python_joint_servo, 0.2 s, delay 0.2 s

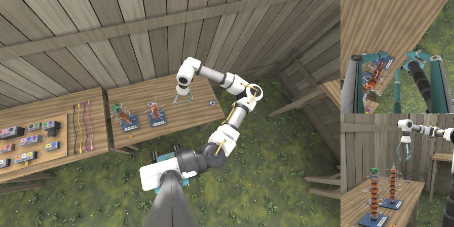R joints 92 58 -81 112 -86 98 53, 438 -209 322, 0 0 -100, -100 -3 0, 64, tips 0 -38 199, 33 19 199, -33 19 200. Torso joints 384. Base. Camera 49 -24 1163, 35 -9 -93, -27 -96 0
arm.servo_j([1.606, 1.009, -1.419, 1.956, -1.507, 1.718, 0.927])
arm.gripper.move(0.064)
arm.move_thumb(0.000, -0.038, 0.199)
arm.move_index(0.033, 0.019, 0.199)
arm.move_middle(-0.033, 0.019, 0.200)
torso.move(0.384)
base.move(0.000, 0.000, 0.000)

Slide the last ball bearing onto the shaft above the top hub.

arm.servo_j([1.501, 1.235, -1.439, 1.902, -1.592, 1.629, 0.630])
arm.move_middle(-0.033, 0.019, 0.199)
base.move(0.000, 0.000, -0.001)
